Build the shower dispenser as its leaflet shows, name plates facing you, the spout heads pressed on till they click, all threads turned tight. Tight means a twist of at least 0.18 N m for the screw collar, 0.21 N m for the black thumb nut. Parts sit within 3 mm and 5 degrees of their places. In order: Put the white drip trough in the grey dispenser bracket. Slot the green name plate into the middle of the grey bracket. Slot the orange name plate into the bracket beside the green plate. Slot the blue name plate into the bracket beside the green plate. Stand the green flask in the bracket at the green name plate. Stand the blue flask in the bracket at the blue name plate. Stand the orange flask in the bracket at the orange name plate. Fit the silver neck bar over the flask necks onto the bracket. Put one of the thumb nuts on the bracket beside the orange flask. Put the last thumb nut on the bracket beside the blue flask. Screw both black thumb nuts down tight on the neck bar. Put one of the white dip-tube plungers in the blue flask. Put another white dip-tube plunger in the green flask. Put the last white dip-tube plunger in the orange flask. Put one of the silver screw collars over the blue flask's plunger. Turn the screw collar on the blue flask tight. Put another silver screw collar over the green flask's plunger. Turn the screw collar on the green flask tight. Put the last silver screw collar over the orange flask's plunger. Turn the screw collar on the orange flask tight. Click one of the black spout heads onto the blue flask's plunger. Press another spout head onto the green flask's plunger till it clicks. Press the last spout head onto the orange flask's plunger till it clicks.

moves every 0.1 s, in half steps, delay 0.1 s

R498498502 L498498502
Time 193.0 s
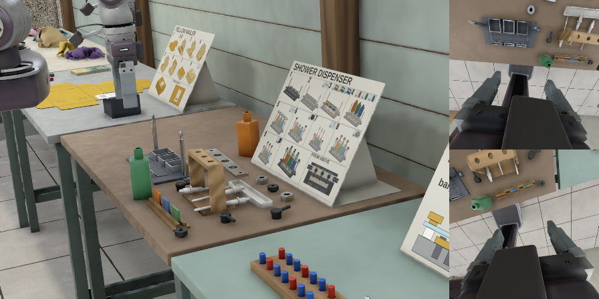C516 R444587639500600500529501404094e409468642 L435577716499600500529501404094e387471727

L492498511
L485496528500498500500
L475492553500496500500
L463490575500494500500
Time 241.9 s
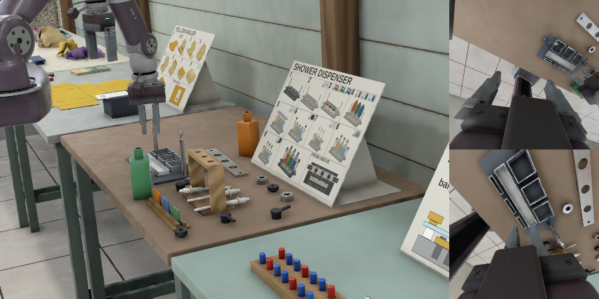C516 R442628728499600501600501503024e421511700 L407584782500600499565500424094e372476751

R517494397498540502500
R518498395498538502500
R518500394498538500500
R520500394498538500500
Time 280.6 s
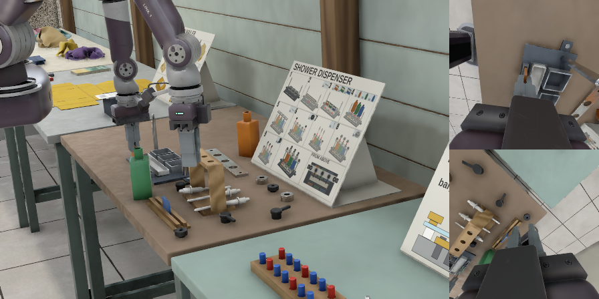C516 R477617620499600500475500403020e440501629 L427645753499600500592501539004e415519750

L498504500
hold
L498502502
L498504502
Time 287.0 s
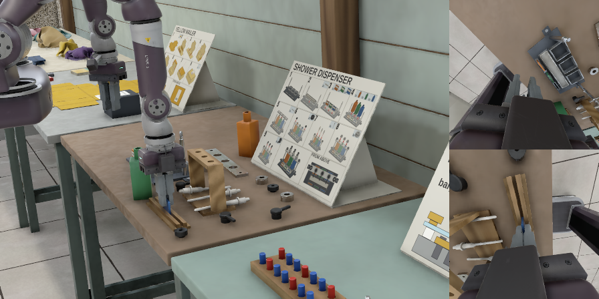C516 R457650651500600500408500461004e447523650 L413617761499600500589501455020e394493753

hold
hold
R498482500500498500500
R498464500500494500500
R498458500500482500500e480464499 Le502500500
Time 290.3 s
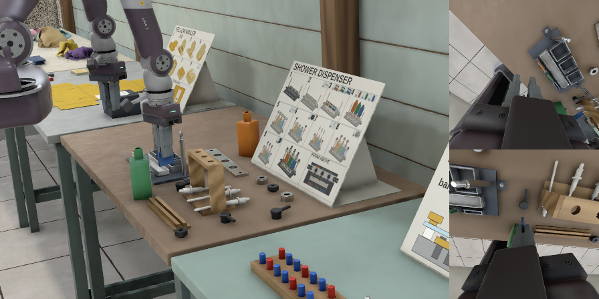C516 R455633691499600500567500426004e434510677 L413617761499600500589501455020e394493753

R486508534502464500500
R486508534502464498500
R486508534500462498500
R484510534500462500500
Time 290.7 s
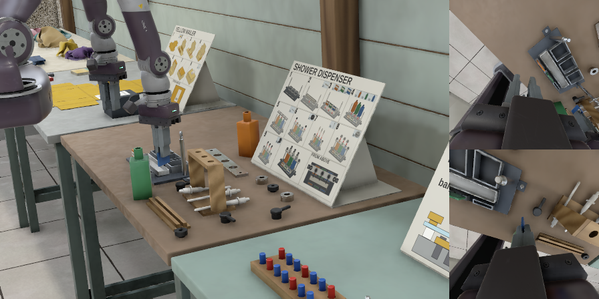C516 R452635700499600500587500451004e431513684 L413617761499600500589501455020e394493753

R484508536502462500500
R482508535502462500500
R482508533500462500500
R482508533500462500500
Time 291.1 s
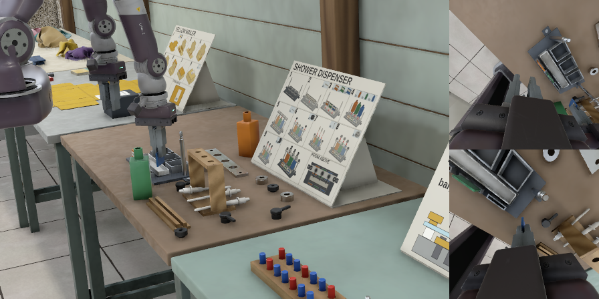C516 R449637706499600500597501474004e430515688 L413617761499600500589501455020e394493753

R482508533502464500500
R482508533502462500500
R482508533502462500500
R482510533502462500500
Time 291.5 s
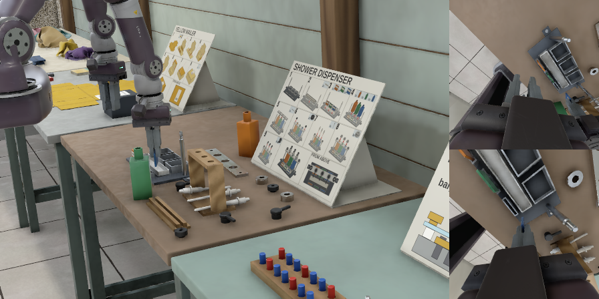C516 R445640714499600500600501502004e427518693 L413617761499600500589501455020e394493753

R484508534502464498500
R482508532500464498500
R485508528500468500500
R489512518500480500500
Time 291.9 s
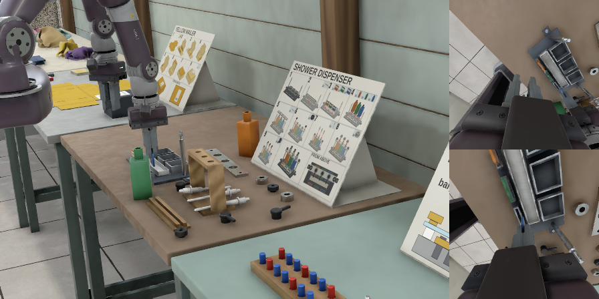C516 R441642722500600500595500532004e424521699 L413617761499600500589500455020e394493753

R492516511502490500500
R495510503502496500500
hold
hold
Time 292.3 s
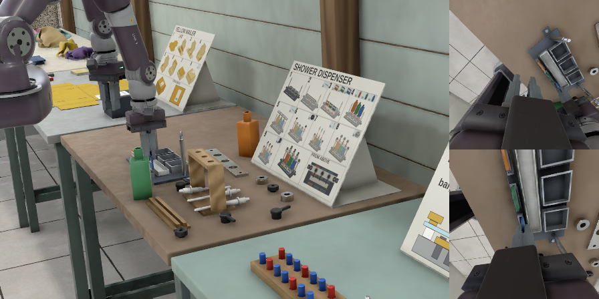C516 R440645724499600500592501539004e423524700 L413617761499600500589500455020e394493753

hold
hold
R500498498
R501498496
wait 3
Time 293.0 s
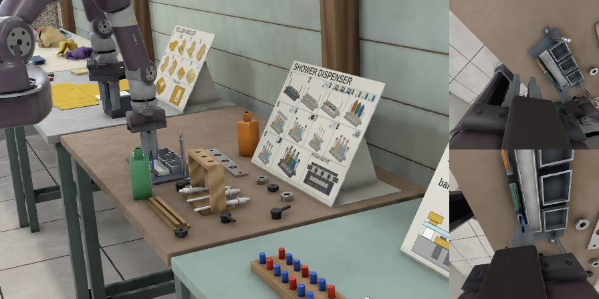C516 R440645724499600500592501539004e424523700 L413617761499600500589500455020e394493753

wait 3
R495500495498500498500
R489502492
R491506492
R495508495
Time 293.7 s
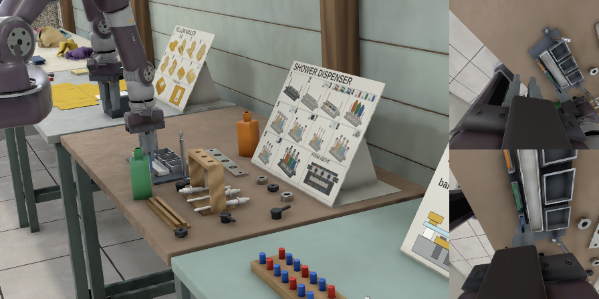C516 R439645723500600500592500539004e423523700 L413617761499600500589500455020e394493753

R498506498
R500502500
R500502500
R498502498
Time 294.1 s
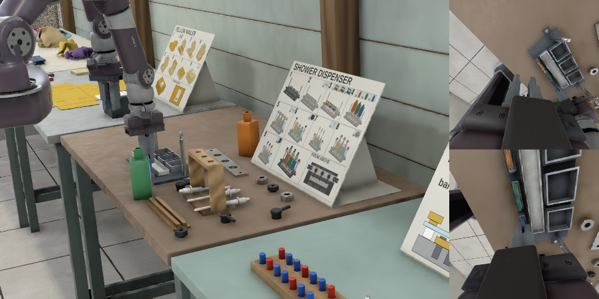C516 R439647723500600499592500539004e423525701 L413617761499600500589500455020e394493753

R498502498
R498504498
hold
hold
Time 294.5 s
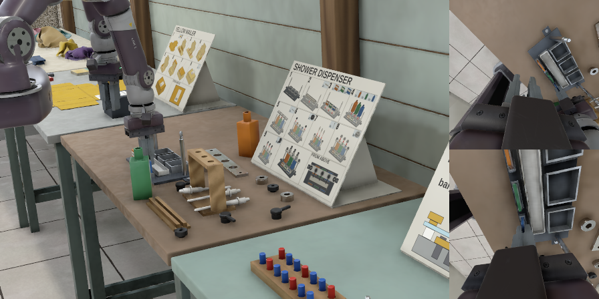C516 R439648723500600499592500539004e423526701 L413617761499600500589500455020e394493753

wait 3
R500506498
R500514498500500500516
R498512498
hold
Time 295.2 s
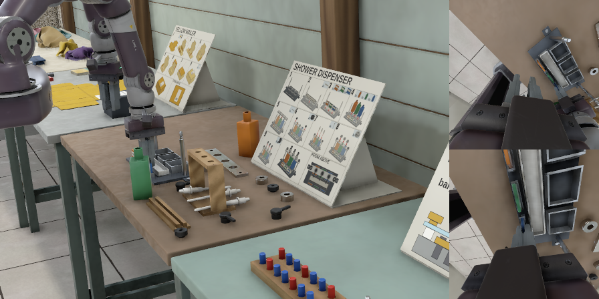C516 R439649723500600499592500539018e424527701 L413617761499600500589500455020e394493753

hold
hold
hold
R498478498
R499458492500500500540
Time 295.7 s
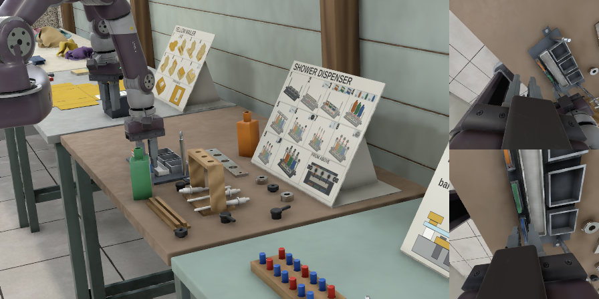C516 R439650723500600499592500539020e423526701 L413617761499600500589500455020e394493753

R498446463500508500540
R497442433500518500536
R496440416500522500500
R497438412500524500500
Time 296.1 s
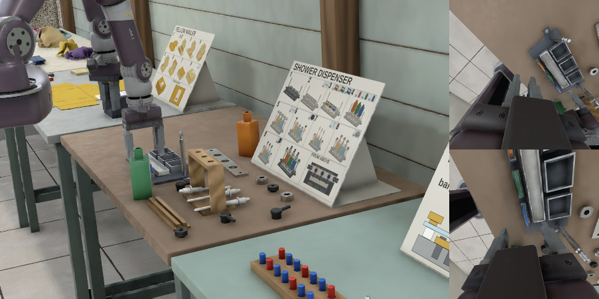C516 R439638714500600500595500532070e423513692 L413617761499600499589500455020e394493753

R495436408498526500500
R495438408498524502500
R496442414498522502500
R497450424498520500500
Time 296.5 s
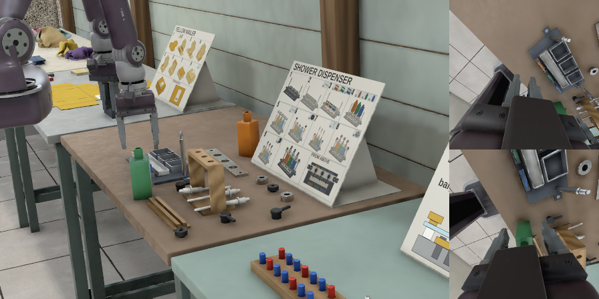C516 R438625695500600500599500515070e421500678 L413617761499600499589500455020e394493753

R497474447498514500500
R499496471
R500504488
hold
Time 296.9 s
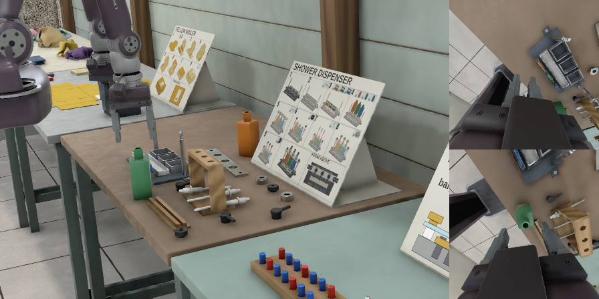C516 R438620686500600500600500507070e421496673 L413616761499600500589500455020e394493753

hold
hold
hold
hold
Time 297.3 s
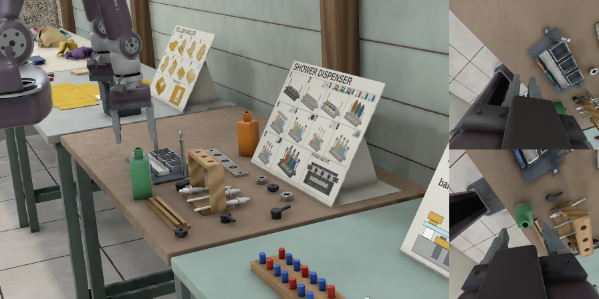C516 R438621686500600499600500507070e421497673 L413617761499600500589500455020e394493753

hold
R502520502500502500500
R502540502
R500554502
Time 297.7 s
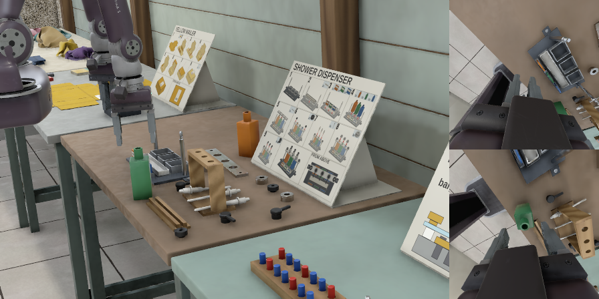C516 R439625686500600499600500506070e424500675 L413617761499600500589500455020e394493753

R502554502502500500500
R500548500
R498536498
R496520497
